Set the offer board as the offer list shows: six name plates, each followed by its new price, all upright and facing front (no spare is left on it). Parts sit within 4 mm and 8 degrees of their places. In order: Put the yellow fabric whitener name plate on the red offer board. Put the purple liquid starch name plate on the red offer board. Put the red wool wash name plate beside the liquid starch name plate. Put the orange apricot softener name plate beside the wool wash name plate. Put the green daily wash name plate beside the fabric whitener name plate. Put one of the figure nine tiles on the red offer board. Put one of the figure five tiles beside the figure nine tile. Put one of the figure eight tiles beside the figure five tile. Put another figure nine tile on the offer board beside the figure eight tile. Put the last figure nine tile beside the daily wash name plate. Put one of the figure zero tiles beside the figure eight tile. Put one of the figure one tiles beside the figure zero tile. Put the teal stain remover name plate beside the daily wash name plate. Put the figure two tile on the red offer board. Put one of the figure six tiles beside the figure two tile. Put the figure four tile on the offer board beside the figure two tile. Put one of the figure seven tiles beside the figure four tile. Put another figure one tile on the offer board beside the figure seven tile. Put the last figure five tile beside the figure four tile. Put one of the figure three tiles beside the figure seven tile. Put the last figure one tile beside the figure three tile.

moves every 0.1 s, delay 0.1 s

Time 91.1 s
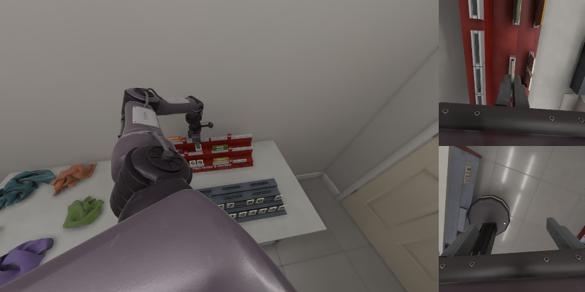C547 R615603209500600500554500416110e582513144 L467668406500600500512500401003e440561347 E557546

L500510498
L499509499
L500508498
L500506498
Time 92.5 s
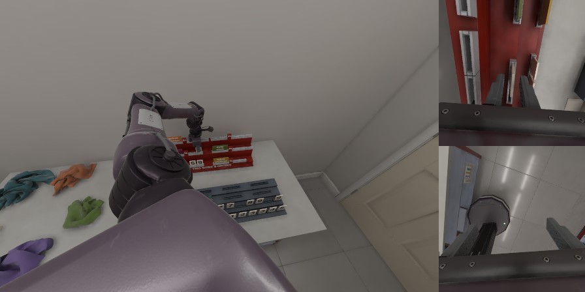C547 R615603209500600500554500416110e582513144 L467675406500600500512500401024e443564347 E557546

L500497498
L500491498
L500483498
L504475495
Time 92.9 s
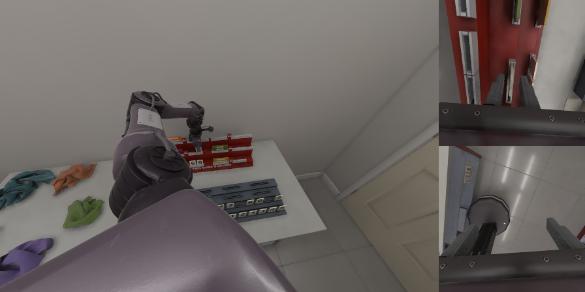C547 R615603209500600500554500416110e582513144 L467673406500600500512500401024e442563347 E557546

L511473489
L523483479
L533495470
L537503467
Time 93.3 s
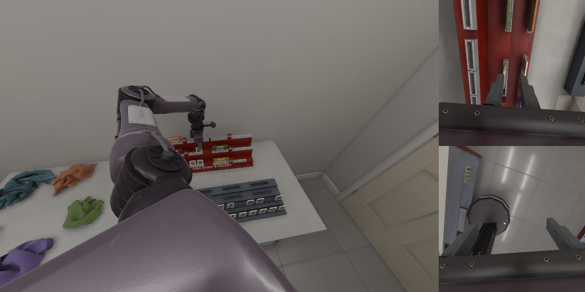C547 R615603209500600500554500416110e582513144 L471664403500600500513500401024e438558345 E557546

L537506467500499500500
L537508467
L537508467
L537508467
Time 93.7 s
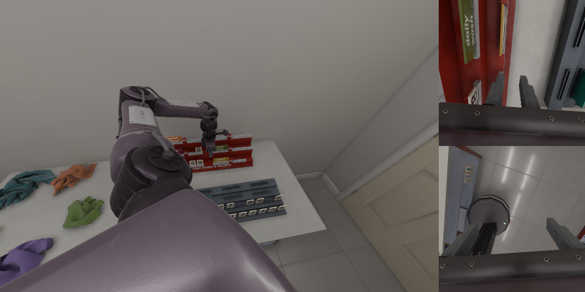C547 R615603209500600500554500416110e582513145 L487666389500600500513500401024e439560346 E557546

L536508468
L537508467
L537508467500499500500
L537508467e525514506
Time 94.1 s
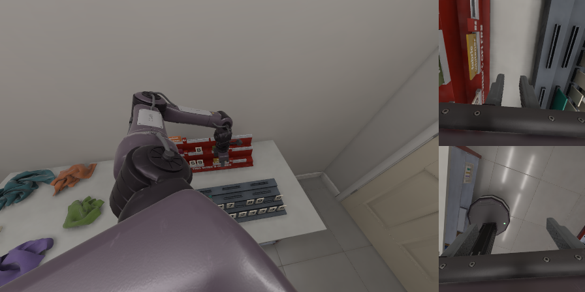C547 R615603209500600500554500416110e582513144 L506671373500600500513500401024e446565348 E557546

L537508467
L537508468
L535509468
L536508468
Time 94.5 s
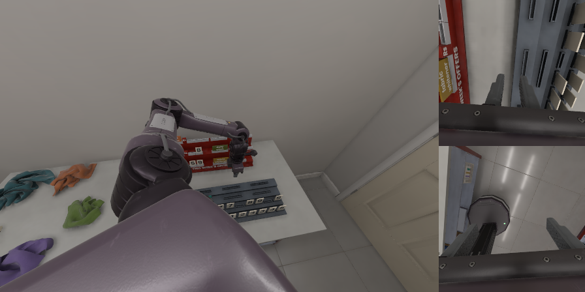C547 R615603209500600500554500416110e582513144 L522675358500600500514500401024e457572351 E557546

L536508468
L536508468
L536508468500499500500
L532507472
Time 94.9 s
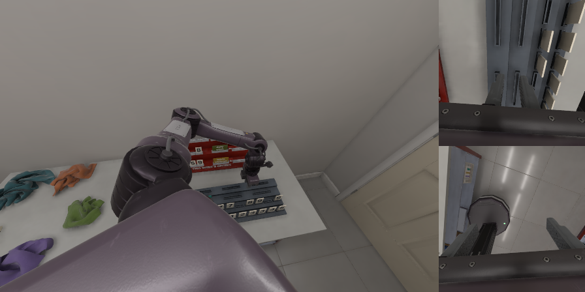C547 R615603209500600500554500416110e582513144 L539679344500600500514500401024e471580350 E557546

L527507476
L520508482
L513508487
L506507493500500499500
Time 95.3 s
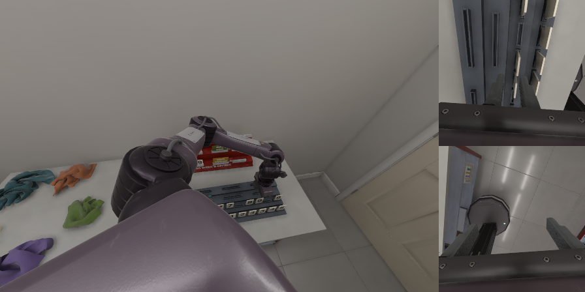C547 R615603209500600500554500416110e581513144 L551682334499600500515500401024e484586346 E557546

L502506497
hold
hold
hold
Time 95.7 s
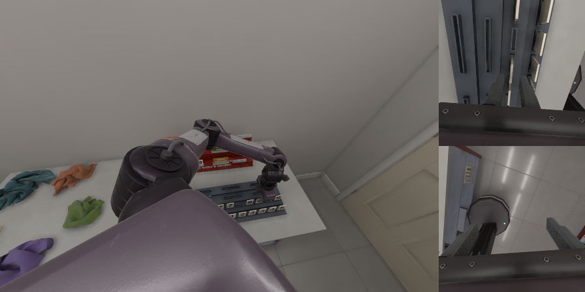C547 R615603209500600500554500416110e581513144 L553685332500600500515500401024e486587345 E557546

hold
L498500500
hold
L498500500
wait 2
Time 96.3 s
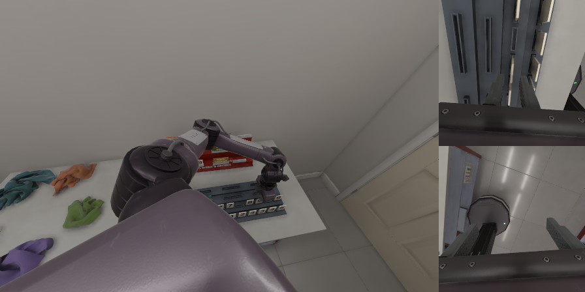C547 R615603209500600500554500416110e581513144 L553685332500600500515500401024e486587345 E557546

L499511500
L500523500
L500523500
L500516500
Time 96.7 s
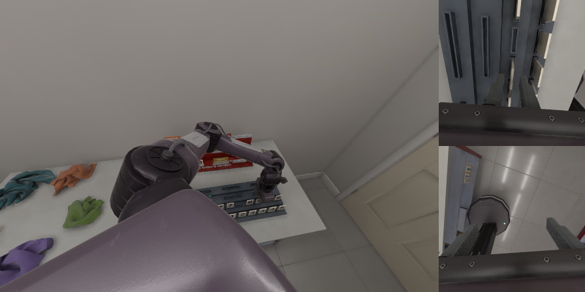C547 R615603209500600500554500416110e581513144 L553692332500600500515500401024e487589344 E557546

L499508500
hold
hold
hold
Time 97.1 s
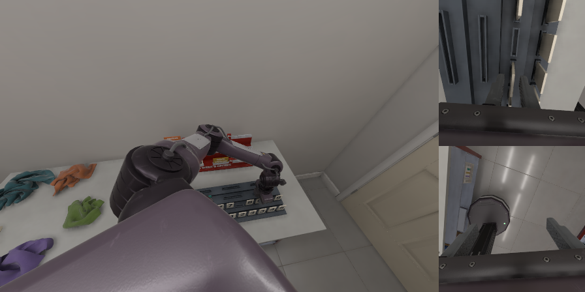C547 R615603209500600500554500416110e581513144 L553695332500600500515500401024e488591343 E557546

L499500500500500500476
hold
L499499499
hold
hold
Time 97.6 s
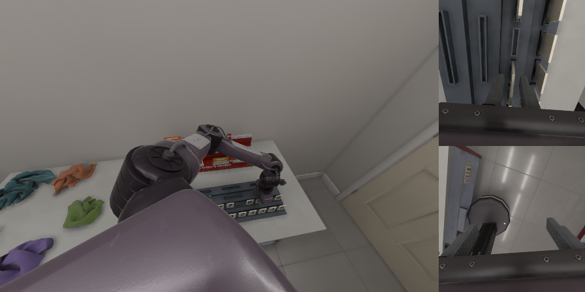C547 R615603209500600500554500416110e581513144 L553695332500600500515500401023e488591343 E557546

hold
L499498500
L499491500
L499482500
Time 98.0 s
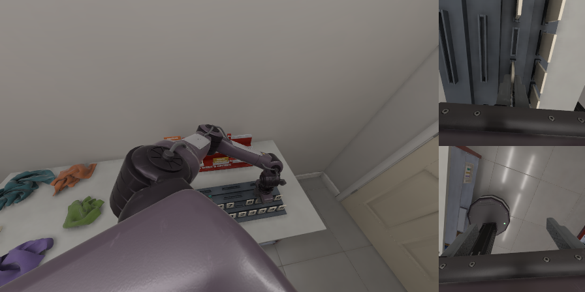C547 R615603209500600500554500416110e581513144 L553695332500600500515500401003e488591343 E557546

L498471501
L495464502
L487461508
L477463514
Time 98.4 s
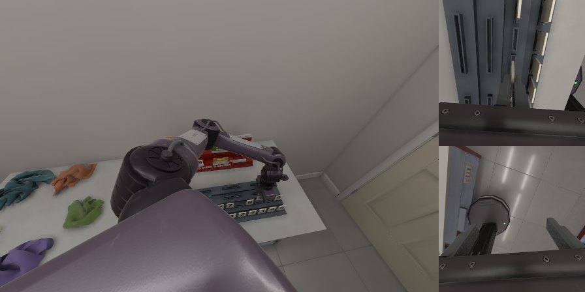C547 R615603209500600500554500416110e581513144 L553685333500600500515500401003e484586346 E557546

L468473522
L460485528
L456490531
L456490531500501500500
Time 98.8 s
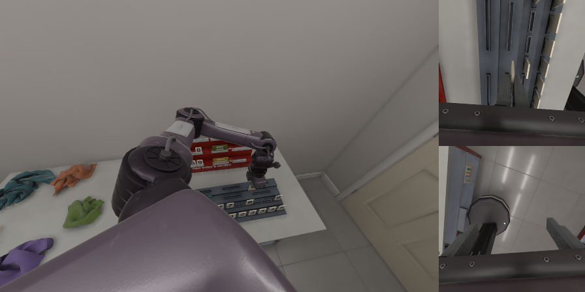C547 R615603209500600500554500416110e581513144 L540671342500600500515500401003e470578351 E557546

L457490530
L457490530
L458490529
L458490529
